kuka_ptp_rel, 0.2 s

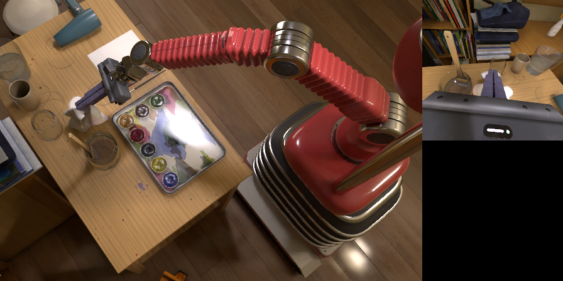R joints -40 50 75 -100 -28 -99, 607 652 893, 22 79 -57, 96 -27 -1, 2. Camera 2 733 2126, 22 -25 -94, -61 -79 7

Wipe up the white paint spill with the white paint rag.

PTP_REL {A1 0.19, A2 2.92, A3 -0.73, A4 4.00, A5 0.14, A6 -4.66}
GRIP(0.0)
